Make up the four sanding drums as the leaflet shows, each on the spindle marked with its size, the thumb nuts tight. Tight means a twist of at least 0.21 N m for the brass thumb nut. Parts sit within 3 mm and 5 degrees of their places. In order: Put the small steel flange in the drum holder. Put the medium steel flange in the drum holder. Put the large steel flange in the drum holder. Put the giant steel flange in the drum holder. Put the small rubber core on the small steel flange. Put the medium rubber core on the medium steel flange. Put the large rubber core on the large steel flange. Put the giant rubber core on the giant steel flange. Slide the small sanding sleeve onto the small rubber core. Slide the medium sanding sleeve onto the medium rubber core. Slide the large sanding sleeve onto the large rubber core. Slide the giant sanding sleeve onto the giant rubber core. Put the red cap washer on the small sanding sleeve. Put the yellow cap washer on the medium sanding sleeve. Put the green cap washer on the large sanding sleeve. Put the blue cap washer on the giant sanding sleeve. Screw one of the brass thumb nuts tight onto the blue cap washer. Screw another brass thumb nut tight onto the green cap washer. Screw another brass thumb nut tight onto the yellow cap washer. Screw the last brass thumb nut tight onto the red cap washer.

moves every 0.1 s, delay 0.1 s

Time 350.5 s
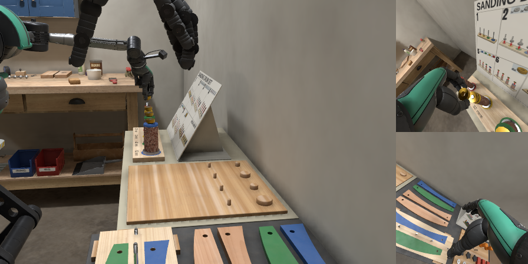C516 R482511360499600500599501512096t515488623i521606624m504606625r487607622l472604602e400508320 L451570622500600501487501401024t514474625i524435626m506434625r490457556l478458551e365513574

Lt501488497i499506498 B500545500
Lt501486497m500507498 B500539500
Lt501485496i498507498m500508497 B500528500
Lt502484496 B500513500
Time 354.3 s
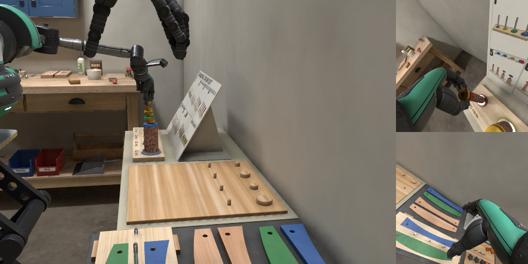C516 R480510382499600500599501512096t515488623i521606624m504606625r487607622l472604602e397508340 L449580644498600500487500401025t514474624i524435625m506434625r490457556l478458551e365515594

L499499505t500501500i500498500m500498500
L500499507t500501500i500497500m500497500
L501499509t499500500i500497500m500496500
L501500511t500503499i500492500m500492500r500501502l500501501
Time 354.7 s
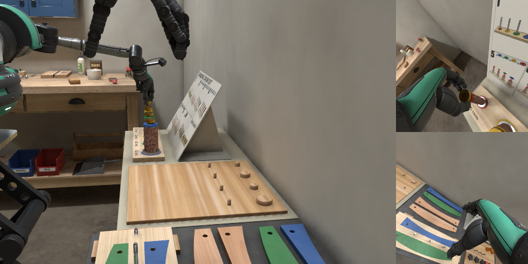C516 R480510382499600500599501512096t515488623i521606624m504606625r487607622l472604602e397508340 L449579645500600500487500401031t515479625i524434625m506433625r490457556l478458551e364515594

L501500512t500506499i500487500m500488500r500502506l501502505
L499500513t501509498i500483500m500484500r500501504l500501504
L494500514t501506499r500503504l500501503
L490500514r500502504l501502503
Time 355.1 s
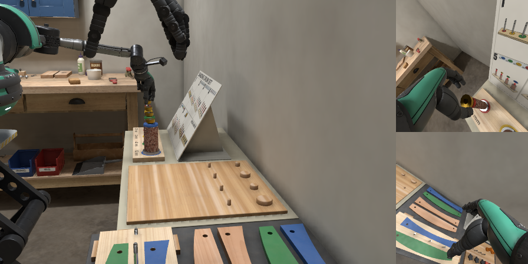C516 R480510382499600500599501512096t515488623i521606624m504606625r487607622l472604602e397508340 L449579648500600500487500401055t514493624i524423626m506422625r490458559l479460554e366516594

L490499515t498497500l501502503
L494499517t497493500
L501500518t498489500r500500502l500500501
L509500515t502489500l500499501
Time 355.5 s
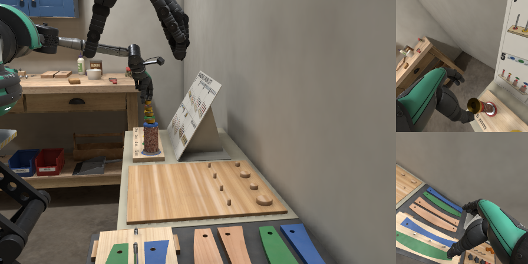C516 R480510382499600500599501512096t515488623i521606624m504606625r487607622l472604602e397508340 L446579653500600500487500401074t514502624i524414625m506413625r490461564l479462558e365515594

L515500509t505491500r500499501
L516500502t507493500r500499501l500499501
L516500495t507497501
L514500491t507501501
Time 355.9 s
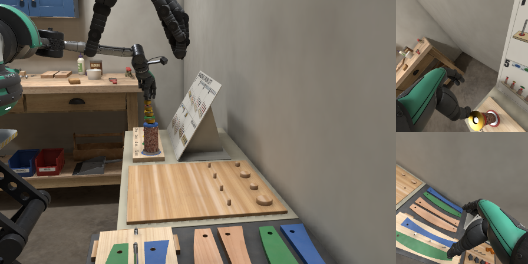C516 R480510383499600499599501512096t515488623i521606624m504606625r487607622l472604602e397508340 L449579659500600500487500401060t511488623i524414625m506413625r490460565l479461559e370519594

L510500487t506504501
L504500486t503506501
L497500487t500507500
L492500489t498507500
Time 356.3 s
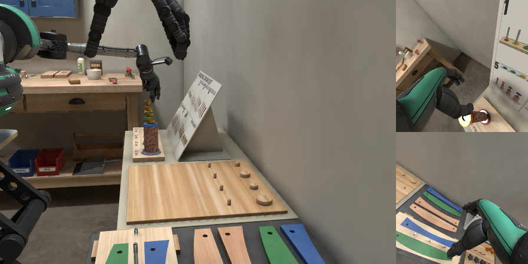C516 R480510382499600500599501512096t515488623i521606624m504606625r487607622l472604602e397508340 L454579654500600500487500401059t520487624i524414625m506413625r490460566l478461559e372521594

L487501492t496507500
L485501497t494507500
L483500503t491505500
L485500509t490500500
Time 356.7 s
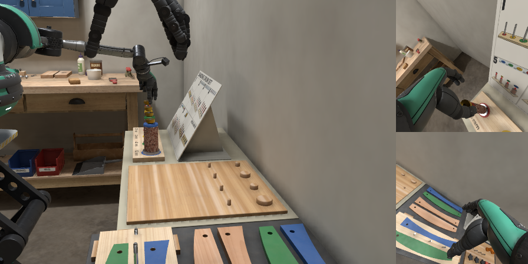C516 R480510382499600500599501512096t515488623i521606624m504606625r487607622l472604602e397508340 L450579650501600500487500401068t523496624i524414625m506413625r490460566l478461559e367517594

L489500513t489495500
L495500516t491491500
L501500517t495488500
L508500514t500488500
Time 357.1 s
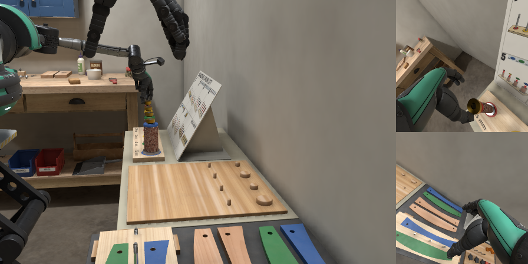C516 R480510382499600500599501512096t515488623i521606624m504606625r487607622l472604602e397508340 L446579654500600500487500401073t510502623i524414625m506413625r490460566l478461559e365516594

L513500508t503491501
L515499502t506494501
L515499496t507498501
L513499492t507501501
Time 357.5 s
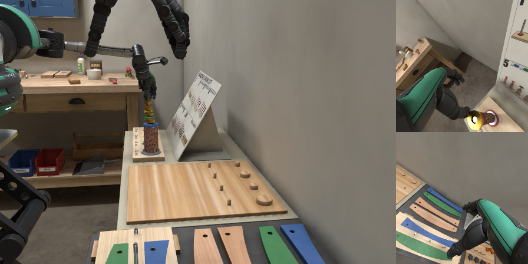C516 R480510383499600500599501512096t515488623i521606624m504606625r487607622l472604602e397508340 L450580658500600500487500401059t509487624i524414625m506413625r490460566l478461559e370520594

L509500488t506505500
L503501486t505508500
L498501486t504510500
L492501487t501513500
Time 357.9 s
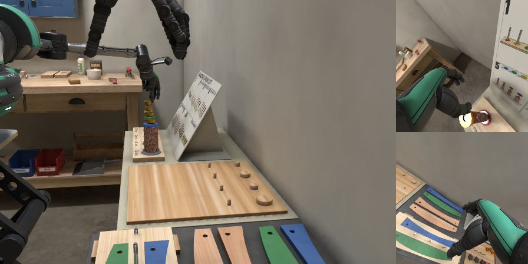C516 R480510383499600499599501512096t515488623i521606624m504606625r487607622l472604602e397508340 L454579655501600500487500401054t517483624i524414625m506413625r490460566l478461559e372521594

L487501491t497513500
L486501495t494512500
Lt492507500
L495500501t491502500
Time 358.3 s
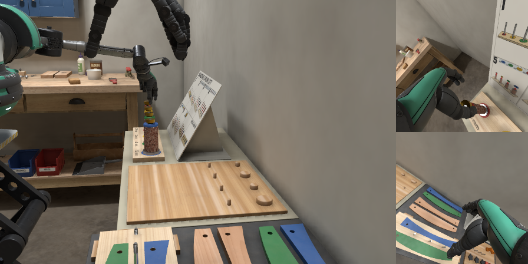C516 R480510382499600500599501512096t515488623i521606624m504606625r487607622l472604602e397508340 L451580650501600500487500401068t523497624i524414625m506413625r490460566l478461559e368518594

Lt492498500
Lt493495500
Lt494493500
Lt495492500
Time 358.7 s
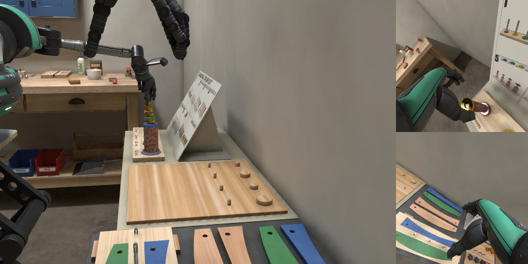C516 R480510382499600500599501512096t515488623i521606624m504606625r487607622l472604602e397508340 L450580650501600500487500401073t515502624i524414625m506413625r490460566l478461559e367517594

L498500501t496490500
Lt497489500
Lt497488500
L497500503t498488500
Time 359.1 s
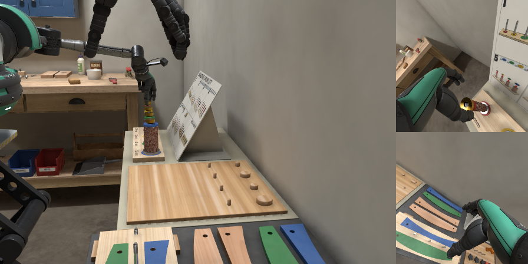C516 R480510382499600500599501512096t515488623i521606624m504606625r487607622l472604602e397508340 L450580650501600500487500401071t514499624i524414625m506413625r490460566l478461559e367517594

L492500506t498487500
L488500510t498486500
L489499514t498485500
L494499517t500484500
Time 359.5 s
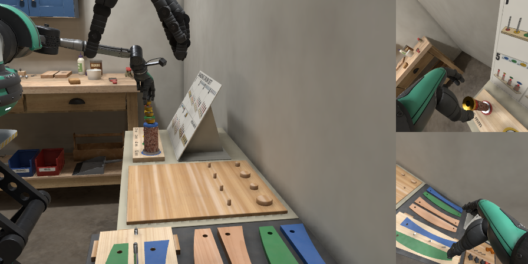C516 R480511382499600500599501512096t515488623i521606624m504606625r487607622l472604602e397508340 L448580650500600500487500401070t513499624i524414625m506413625r490460566l478461559e365516594

L501500516t504485500
L508500513t506491500
L512500508t504500500
L513499503t502508501
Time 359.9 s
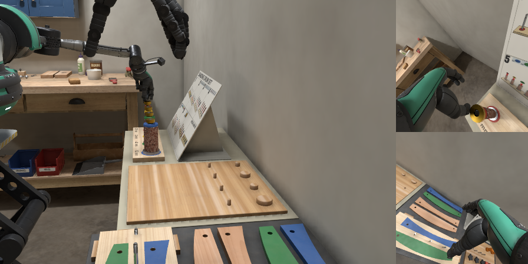C516 R480510383499600499599501512096t515488623i521606624m504606625r487607622l472604602e397508340 L447580657500600500487500401054t513483624i524414625m506413625r490460566l478461559e367517594

L513499498t501510501
L512499494t500509500
L510501489t501509500
L506501486t501510500
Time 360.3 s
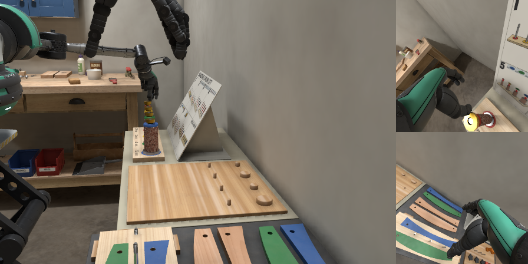C516 R480510382499600500599501512096t515488623i521606624m504606625r487607622l472604602e397508340 L452580657500600500487500401057t514486624i524414625m506413625r490460566l478461559e372521594

L500501485t501513500
L493500486t499514500
L487500490t496513499
L484500494t494509499
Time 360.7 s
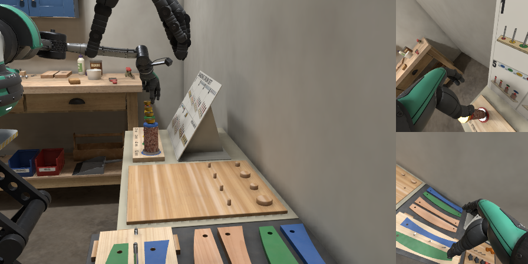C516 R480511382499600500599501512096t515488623i521606624m504606625r487607622l472604602e397508340 L453580652500600500487500401063t520492625i524414625m506413625r490460566l478461559e371520594

L483501501t493504499
L484501506t493499500
L488500511t494496500
L493500514t494493500
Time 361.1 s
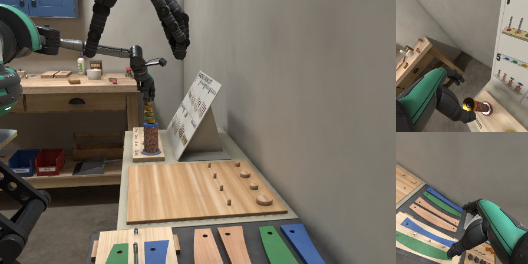C516 R480510382499600500599501512096t515488623i521606624m504606625r487607622l472604602e397508340 L448580651501600500487500401075t517503624i524414625m506413625r490460566l478461559e366516594

L499500516t497490500
L506500514t501489500
L512500510t504491501
L515499504t506493501
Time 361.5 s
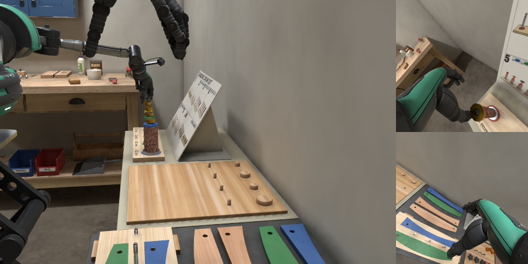C516 R480510382499600500599501512096t515488623i521606624m504606625r487607622l472604602e397508340 L446580657500600500487500401068t508497623i524414625m506413625r490460566l478461559e367517594

L516500497t508496501
L515500492t509499501
L511500488t509503501
L505501486t507507501
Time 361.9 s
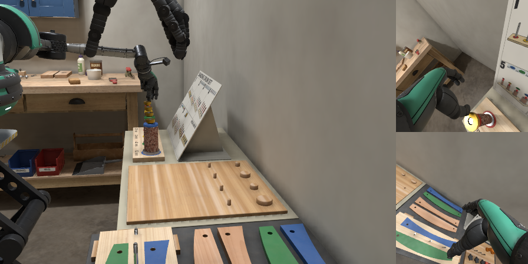C516 R480510383499600500599501512096t515488623i521606624m504606625r487607622l472604602e397508340 L452580657500600500487500401056t512485624i524414625m506413625r490460566l478461559e372521594

L499501486t504509500
L494501487t501511500
L488500491t498509499
L485501495t495508499
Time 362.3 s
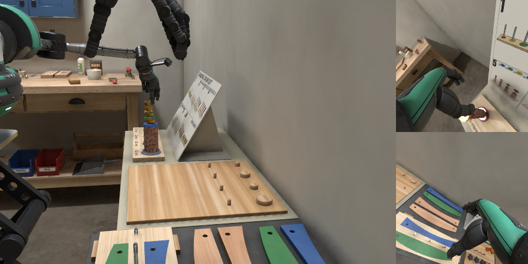C516 R480510382499600500599501512096t515488623i521606624m504606625r487607622l472604602e397508340 L453580652500600500487500401060t522489625i524414625m506413625r490460566l478461559e371520594

L483500501t493506500
L484500506t491502500
L487500512t490498500
L493500515t489493500
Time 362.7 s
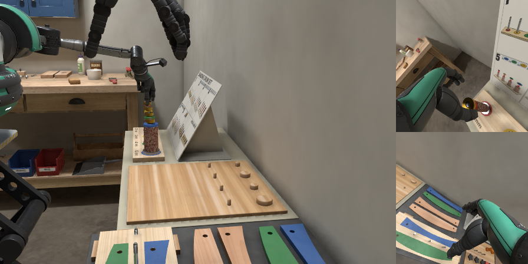C516 R480511382499600500599501512096t515488623i521606624m504606625r487607622l472604602e397508340 L449580651501600500487500401072t523501624i524414625m506413625r490460566l478461559e366516594

L499500518t491489500
L506500516t497488500
L512500511t502489501
L514499505t505493501
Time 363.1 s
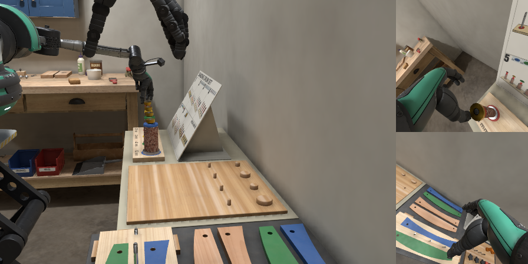C516 R479510382499600500599501512096t515488623i521606624m504606625r487607622l472604602e397508340 L446580657500600500487500401067t507496623i524414625m506413625r490460566l478461559e367518594

L515499497t506496501
L514499492t507500500
L510500489t507503500
L506501487t507507500
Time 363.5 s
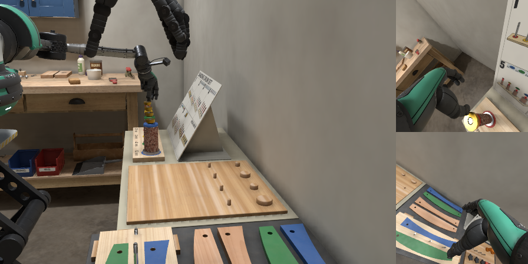C516 R480510382499600500599501512096t515488623i521606624m504606625r487607622l472604602e397508340 L452580657500600500487500401055t511484624i524414625m506413625r490460566l478461559e372522594

L500501486t505510501
L494501486t502513501
L488501490t498513500
L486501493t495511499
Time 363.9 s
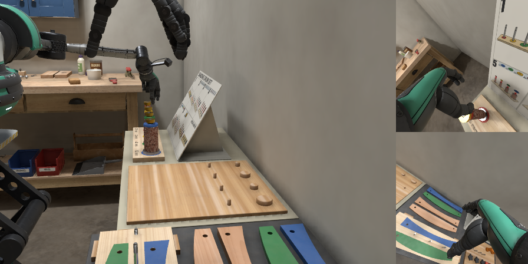C516 R480510382499600500599501512096t515488623i521606624m504606625r487607622l472604602e397508340 L453580652501600500487500401059t522487625i524414625m506413625r490460566l478461559e371520594

L489501497t493508499
Lt491503500
Lt491499500
Lt493496500
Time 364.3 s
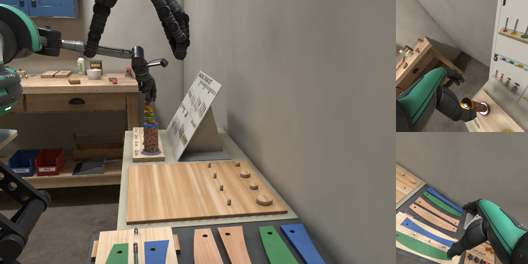C516 R480510382499600500599501512096t515488623i521606624m504606625r487607622l472604602e397508340 L450581650501600500487500401072t518501624i524414625m506413625r490460566l478461559e367517594

L498499502t495494500
L493499504t496492500
L488499508t496491500
L489500512t496490500
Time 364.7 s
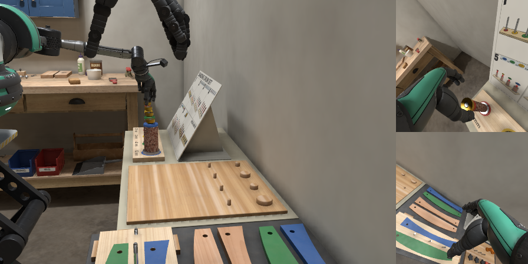C516 R480510382499600500599501512096t515488623i521606624m504606625r487607622l472604602e397508340 L449581650500600500487500401072t515501624i524414625m506413625r490460566l478461559e366517594

L493500516t498488500
L500500516t502488501
L507500514t504490501
L512500508t505494501
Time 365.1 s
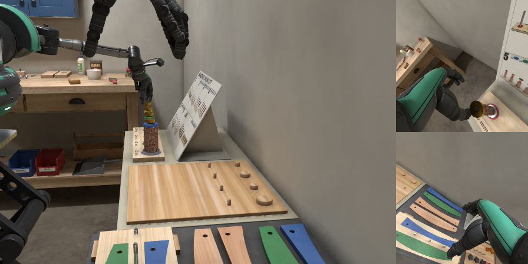C516 R479510382499600500599501512096t515488623i521606624m504606625r487607622l472604602e397508340 L446581656500600500487500401063t509492624i524414625m506413625r490460566l478461559e366517594

L514499503t505498500
L514499498t505501500
L513500494t504504500
L509500490t503506500
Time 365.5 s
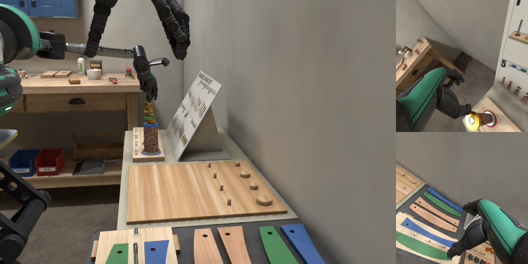C516 R480510382499600500599501512096t515488623i521606624m504606625r487607622l472604602e397508340 L451581658500600500487500401056t514485624i524414625m506413625r490460566l478461559e372521594

L504500488t501507500
L499501486t500509500
L494501486t499511500
L488501490t496511500
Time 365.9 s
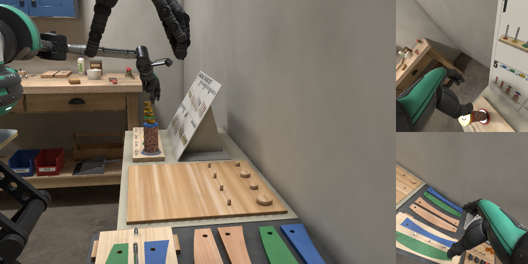C516 R480510383499600499599501512096t515488623i521606624m504606625r487607622l472604602e397508340 L454581654501600500487500401057t519486624i524414625m506413625r490460566l478461559e372521594

L484501495t494510500
L482500501t492506500
L483500507t491502500
L487500512t491497500
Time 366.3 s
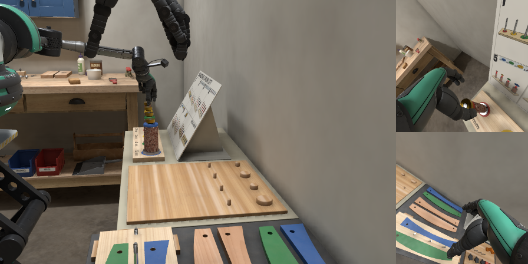C516 R480511382499600500599501512096t515488623i521606624m504606625r487607622l472604602e397508340 L449581650501600500487500401072t520500624i524414625m506413625r490460566l478461559e367517594

L493500515t493492500
L499499516t496489500
L506499515t500488500
L512500512t504490501
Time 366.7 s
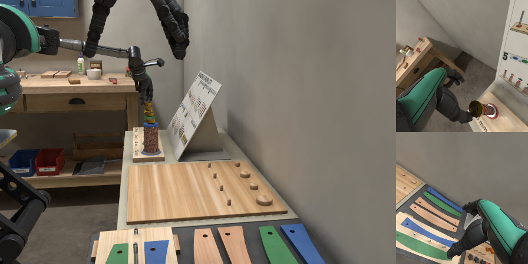C516 R480510382499600500599501512096t515488623i521606624m504606625r487607622l472604602e397508340 L446581655500600500487500401071t508500623i524414625m506413625r490460566l478461559e366517594

L516500508t506492501
L519499500t507496501
L518499492t506499500e514507498
L514499485t503503500e508500500
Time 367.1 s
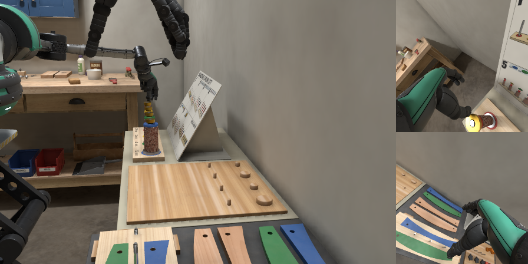C516 R480510382499600500599501512096t515488623i521606624m504606625r487607622l472604602e397508340 L452581659500600499487499401060t513489624i524414625m506413625r490460566l478461559e373522594

L507499481t501504500
L498500480
L489500482500498500500t499496500i500503500m500503500
L482501487500491500500t500489500i500509500m500509500
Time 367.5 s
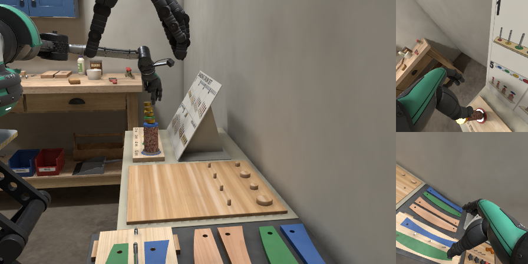C516 R480510382499600500599501512096t515488623i521606624m504606625r487607622l472604602e397509340 L456581653500600500487500401063t515491624i524414625m506413625r490460566l478461559e373521594

L479500492499484500500t500488500i500512500m500512500
L485500494499480501500t498500500i500503500m500505500
L491500493500479501500t496499500i500498500m500498500r500500499
L497500492500480500500t496493499i499499500m500498499r500500497l500500498
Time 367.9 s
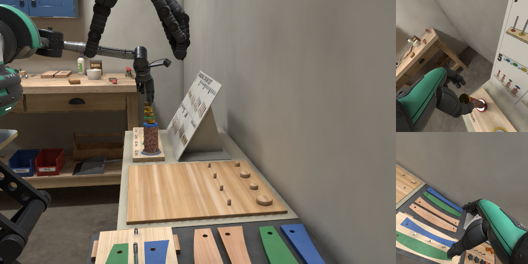C516 R480510382499600500599501512096t515488623i521606624m504606625r487607622l472604602e397508340 L450581647501600500502500400046t521484625i524423625m506423625r490460566l478461559e369519594

L500499492500482500500t500482497i499507499m500506498l501500497
L502499494500489500500t500484497i499509499m500508498r500500497
Lt500487498i500508499m500508499r500500497l501499498
Lt501489498i500506499m500506500r500500497l501499498
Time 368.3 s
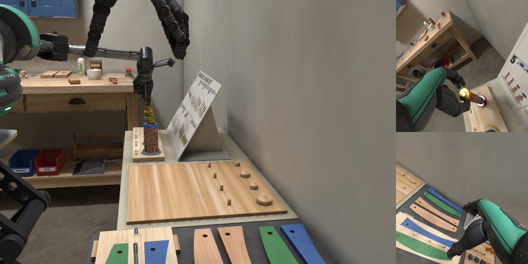C516 R480510382499600500599501512096t515488623i521606624m504606625r487607622l472604602e397509340 L448581644500600500530500404033t515475623i523427625m506426624r490460563l479461557e374522593

Lt501490498i500505499m500505500r500500497l500500498
L499499502t500506501i501497501m500499502r500500505l500501504
L499500502t501500500i500499501m500499501
Lt501490498i500503500m500503499r499499503l500500502
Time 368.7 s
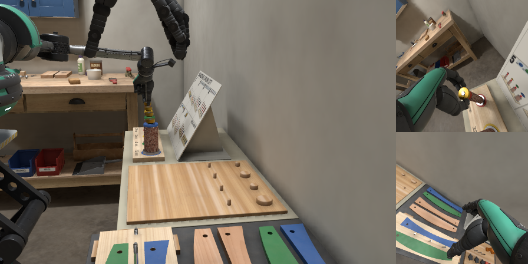C516 R480510382499600500599501512096t515488623i521606624m504606625r487607622l472604602e397508340 L448581643500600500530500405027t515473623i523431624m506431624r491460561l479461555e374523593

Lt502478494i499510498m500509497r500500498l500499498
Lt503471490i499513496m500512495r500500497
L499500501m500510496r500500497l501500498
Lt504472490i498513497m500512496r500500497l501499498
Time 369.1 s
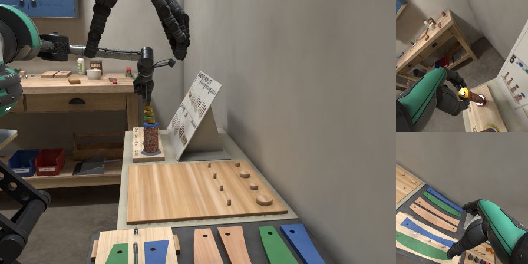C516 R480510382499600500599501512096t515488623i521606624m504606625r487607622l472604602e397509340 L448581643500600500530500405024t514472623i524433624m506433624r490460563l479460557e374523593

Li498512497l501499498
L500500500r500500497l500500498
Ll500500498
hold
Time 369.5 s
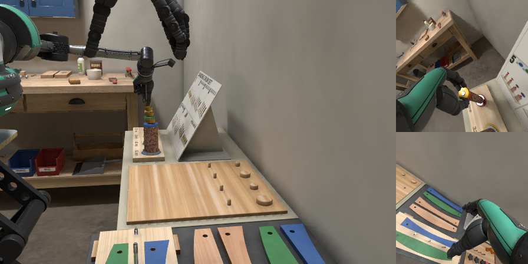C516 R480510382499600500599501512096t515488623i521606624m504606625r487607622l472604602e397508340 L448581643500600500530500405023t515472624i524433625m506433624r490460560l479459554e374522593

Lr500499498l500499498
hold
Lt502483495i499508498m500507498l500500499
L499501502500498500500t500497500i500501500m500501500r500501501l500501501
L499501502500497500500t500501500i500499500m500499500
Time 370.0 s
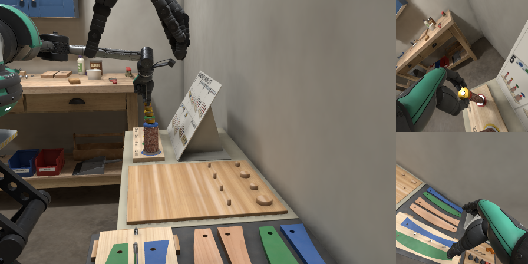C516 R480510382499600500599501512096t515488623i521606624m504606625r487607622l472604602e397508340 L448581643500600500530500405024t515472624i524433625m506433624r491459557l478459552e374522593

L499501502500496500500t500501500i500498500m500498500
L499501501500496501500t500501499i500497500m500498500
L500500501500496500500t500501500i500497500m500497500
L501500500500497500500t501506500i500494500m500494500r500500502l500500502
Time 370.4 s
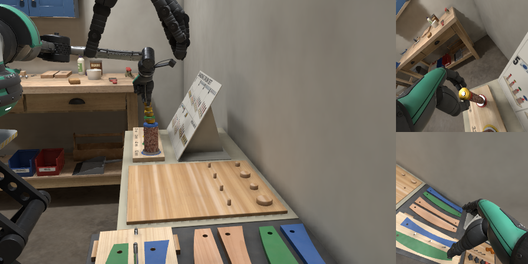C516 R480510382499600500599501512096t515488623i521606624m504606625r487607622l472604602e397509340 L448581644500600500535500406030t514476624i524431625m506431624r491460558l478460553e375523593

Lt501507500
Lt501507500m500497501r499499504
Lt500502500m500499501r500500504l500500502
Lr500500504
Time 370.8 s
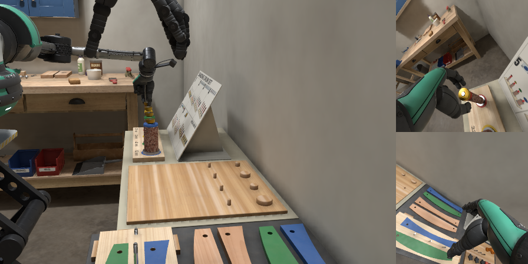C516 R480510382499600500599501512096t515488623i521606624m504606625r487607622l472604602e397509340 L448581644500600500537500407042t515483624i524425625m506425625r490460561l478460555e376524593

Lt500494500i500503500m500504500r500500504l501501504
Li500504500m500505500l501501504
hold
Li499500500m500501500l500500501
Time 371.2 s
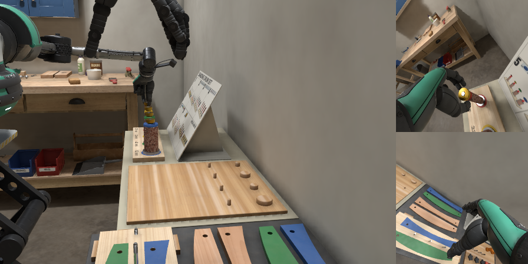C516 R480510382499600500599501512096t515488623i521606624m504606625r487607622l472604602e397508340 L448581644500600500537500407034t515478624i524428625m506429625r490460566l479461559e376524593

Lt501492499i499503500m500504499r500500498l500500499
Lt500499500i500501500m500501500r500500499l501500500
Lt500496499i500502500m500503499l500500499
Lt500501500m500499500r500500501l500500501
Lt500502500i500503500m500504500
Lt500502501
L499499500500501500500i500504501
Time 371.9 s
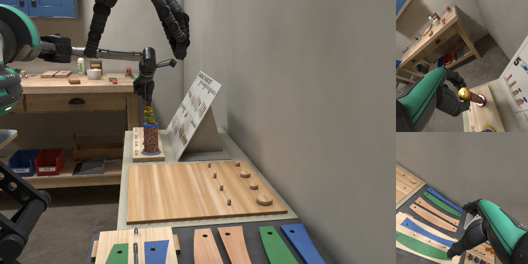C516 R480510382499600500599501512096t515488623i521606624m504606625r487607622l472604602e397508340 L448581644500600500537500407029t515476624i523431625m506432625r490460566l479461560e376524593

L500500500500505500500i500504500m500498500
L500500499500509500500i500505500m500498500
L500500499499513500500t501490498i500504499m500504499r500500499l500500499
L500500499499516500500t501480495i499508497m500510497r500500497l500500497
